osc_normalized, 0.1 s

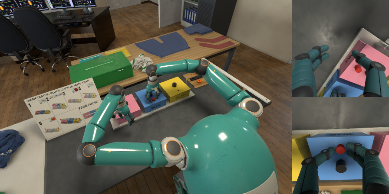R 511 92 108, -1 0 -100, 1 100 0, 30, tips 0 -24 146, 12 23 147, -12 23 147. L 425 331 125, 0 0 -100, 91 42 0, 59, tips 0 38 146, 12 -37 147, -12 -38 147. Base. Camera -131 398 850, 66 -25 -71, -44 -89 -9

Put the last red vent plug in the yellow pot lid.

[0.000, 0.000, 0.015, 0.000, 0.000, 0.000, 0.53, 0.000, 0.000, 0.000, 0.000, 0.000, 0.000, 0.000, 0.000, 0.000, 0.000, 0.000, 0.000, 0.000, 0.000, 0.000, 0.06, 0.000, 0.000, 0.000, 0.000, 0.000, 0.000, 0.000, 0.000, 0.000, 0.000, 0.000, 0.000]
